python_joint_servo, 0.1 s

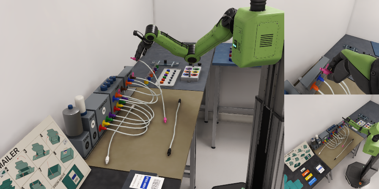R joints 27 39 103 -112 98, 531 -473 1126, 42 -4 -91, -21 -98 -6, 7, tips 14 34 125, 25 57 126, 7 56 125, -11 43 56. Torso joints 829. Base. Camera 726 1259 1720, -11 -90 -43, -99 15 -6
arm.servo_j([0.475, 0.676, 1.795, -1.954, 1.716])
arm.gripper.move(0.007)
arm.move_thumb(0.014, 0.034, 0.125)
arm.move_index(0.025, 0.057, 0.126)
arm.move_middle(0.007, 0.056, 0.125)
arm.move_ring(-0.011, 0.043, 0.056)
torso.move(0.829)
base.move(0.000, 0.000, 0.000)

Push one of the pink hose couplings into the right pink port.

arm.servo_j([0.461, 0.698, 1.625, -1.959, 1.721])
arm.gripper.move(0.000)
arm.move_thumb(0.018, 0.061, 0.114)
arm.move_index(0.021, 0.043, 0.121)
arm.move_middle(0.005, 0.045, 0.120)
